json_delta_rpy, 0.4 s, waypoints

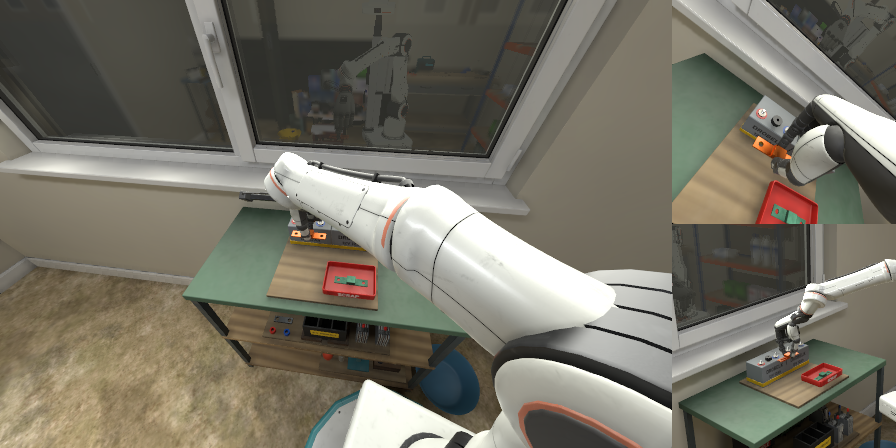R 425 468 160, -1 0 -100, 95 30 -1, 8, tips 21 44 176, 22 85 178, 10 63 92, -14 58 81, -31 59 73. Camera 15 192 644, 66 30 -69, 41 -91 0

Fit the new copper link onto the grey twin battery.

{"arm": {"position": {"x": 88.6, "y": -25.7, "z": 10.0}, "rotation": {"roll": 0.1, "pitch": -0.3, "yaw": -0.7}, "grip": 0.00, "thumb": {"thumb_x": 1.9, "thumb_y": 17.3, "thumb_z": -4.8}, "index": {"index_x": 2.7, "index_y": -17.1, "index_z": -5.7}, "middle": {"middle_x": 0.0, "middle_y": 1.0, "middle_z": -1.9}, "ring": {"ring_x": -0.5, "ring_y": 3.2, "ring_z": -2.1}, "little": {"little_x": 0.4, "little_y": 0.1, "little_z": -0.4}}}
